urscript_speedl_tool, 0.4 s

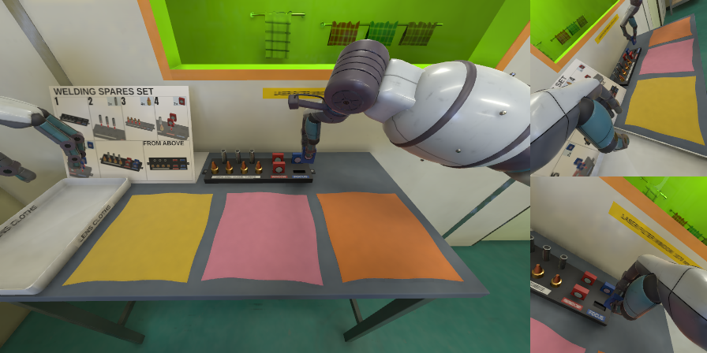R 132 279 461, 0 100 7, 3 -7 100, 9, tips 22 43 153, 30 73 154, 6 72 155. L -446 219 294, 0 100 0, -75 0 -66, 50, tips 21 -23 153, 30 -93 155, 5 -93 154. Base. Head 0 40. Camera 400, 0 64 76, 100 0 0

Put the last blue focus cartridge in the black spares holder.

speedl(in_tool([0.032, 0.024, 0.086, 0.00, 0.00, -0.05]), a=5) # right
rq_move(255) # right
set_thumb([0.000, 0.000, 0.000]) # right
set_index([0.000, 0.000, 0.000]) # right
set_middle([0.000, 0.000, 0.000]) # right
speedl(in_tool([0.000, 0.000, 0.000, 0.00, 0.00, 0.00]), a=5) # left
rq_move(148) # left
set_thumb([0.000, 0.000, 0.000]) # left
set_index([0.000, 0.000, 0.000]) # left
set_middle([0.000, 0.000, 0.000]) # left
set_base([0.000, 0.000, 0.000])
set_head([0.00, 0.00])
